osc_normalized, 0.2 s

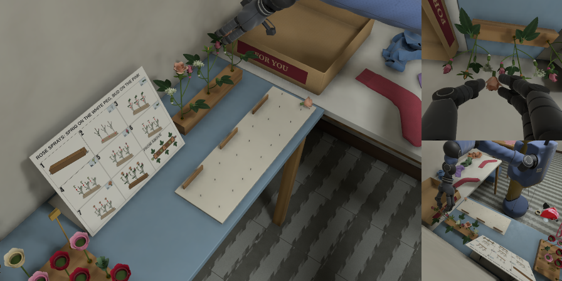R 272 -1135 269, 39 -53 -75, 81 59 0, 25, tips 0 -25 177, 15 23 177, -15 24 178. Base. Camera 730 -60 1183, -22 -58 -78, -94 35 0

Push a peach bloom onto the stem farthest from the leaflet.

[0.043, -0.113, 0.084, -0.114, -0.048, -0.334, 0.86, 0.000, 0.000, 0.000, 0.000, 0.000, 0.000, 0.000, 0.000, 0.000, 0.000, 0.000, 0.000]
